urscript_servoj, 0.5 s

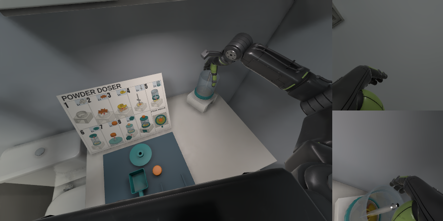R joints 74 60 -66 100 57 -76 44, 553 -325 1032, -2 -3 -100, 99 -11 -2, 96, tips 15 -18 120, 21 114 119, 3 112 123, -13 112 119, -28 109 99. L joints -1 45 74 114 88 -55 58, 327 546 1349, 82 -55 17, -48 -81 -33, 96, tips 15 12 123, 21 -106 124, 4 -106 125, -13 -107 122, -28 -104 102. Torso joints 461. Base. Head -10 53. Camera 94 -13 1421, 59 -11 -80, -18 -98 0
servoj([1.2829, 1.0422, -1.1500, 1.7440, 1.0010, -1.3242, 0.7685]) # right
rq_move(0) # right
set_thumb([0.015, -0.018, 0.120]) # right
set_index([0.021, 0.114, 0.119]) # right
set_middle([0.003, 0.112, 0.123]) # right
set_ring([-0.013, 0.112, 0.119]) # right
set_little([-0.028, 0.109, 0.099]) # right
servoj([-0.0131, 0.7918, 1.2909, 1.9946, 1.5430, -0.9651, 1.0080]) # left
rq_move(0) # left
set_thumb([0.015, 0.012, 0.123]) # left
set_index([0.021, -0.106, 0.124]) # left
set_middle([0.004, -0.106, 0.125]) # left
set_ring([-0.013, -0.107, 0.122]) # left
set_little([-0.028, -0.104, 0.102]) # left
set_torso([0.461])
set_base([0.000, 0.000, 0.0000])
set_head([-0.1798, 0.9302])

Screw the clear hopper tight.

servoj([1.2611, 1.0154, -1.0591, 1.4024, 1.6605, -1.2435, -0.5375]) # right
set_index([0.021, 0.112, 0.121]) # right
set_middle([0.003, 0.111, 0.123]) # right
servoj([-0.0130, 0.7903, 1.2893, 1.9946, 1.5424, -0.9641, 1.0064]) # left
